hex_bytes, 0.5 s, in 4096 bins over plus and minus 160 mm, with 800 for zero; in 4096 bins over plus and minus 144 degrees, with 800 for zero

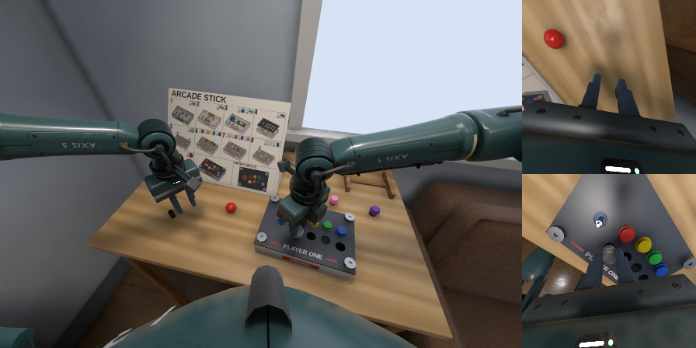R 90 422 255, 0 100 -1, 76 0 65, 22. L -201 422 321, 1 100 0, -78 0 -62, 27. Base. Camera 514, 0 69 72, 100 0 0

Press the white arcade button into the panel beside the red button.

80780A81E800800800DBB800800800800800800C14800800800
